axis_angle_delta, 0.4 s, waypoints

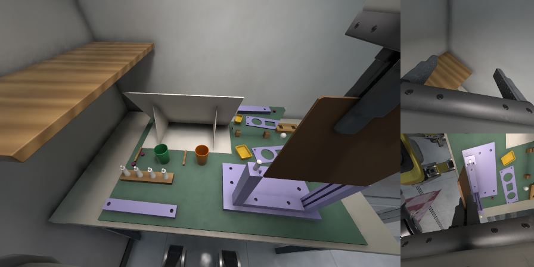R 255 -158 407, -1 0 -100, 100 -2 -1, 2. L 532 209 742, 73 50 -45, 57 -82 0, 110. Base. Head 5 46. Camera 120 6 510, 69 6 -72, 8 -100 0

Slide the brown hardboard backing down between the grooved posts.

right position: 1.1 -0.1 0.0; rotation: -0.79 0.61 0.00 0.3; gripper: 0.0
left position: 0.0 0.0 0.0
base: 0.0 0.0 0.0
